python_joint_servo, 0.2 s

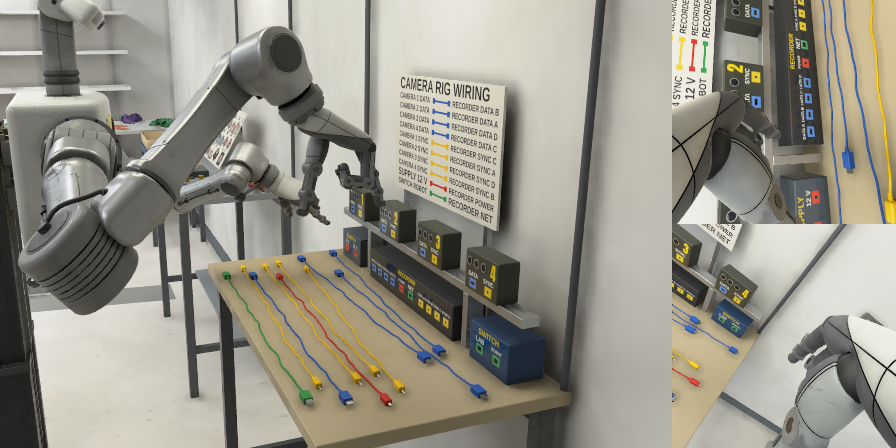R joints -12 79 50 130 87 -94 29, 417 -531 415, 0 0 -100, 100 0 0, 73, tips 9 -10 133, 16 112 134, 6 47 80, -11 43 71. L joints 24 44 -32 127 17 -75 -8, 629 256 175, 50 41 -77, -63 77 0, 73, tips 9 10 133, 17 -111 135, 7 -47 81, -11 -44 71. Torso joints 822. Base. Camera 57 -1441 652, 35 90 -27, 93 -36 0
right.servo_j([-0.216, 1.379, 0.878, 2.267, 1.522, -1.641, 0.503])
right.gripper.move(0.073)
right.move_thumb(0.009, -0.010, 0.133)
right.move_index(0.016, 0.112, 0.134)
right.move_middle(0.006, 0.047, 0.080)
right.move_ring(-0.011, 0.043, 0.071)
left.servo_j([0.411, 0.764, -0.561, 2.208, 0.294, -1.300, -0.146])
left.gripper.move(0.073)
left.move_thumb(0.009, 0.010, 0.133)
left.move_index(0.017, -0.111, 0.135)
left.move_middle(0.007, -0.047, 0.081)
left.move_ring(-0.011, -0.044, 0.071)
torso.move(0.822)
base.move(0.000, 0.000, 0.000)

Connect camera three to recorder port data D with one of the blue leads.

right.servo_j([-0.198, 1.361, 0.824, 2.262, 1.478, -1.623, 0.478])
right.move_ring(-0.011, 0.043, 0.072)
left.servo_j([0.412, 0.763, -0.561, 2.207, 0.294, -1.300, -0.146])
left.move_index(0.017, -0.113, 0.135)
left.move_middle(0.006, -0.047, 0.080)
left.move_ring(-0.010, -0.043, 0.072)
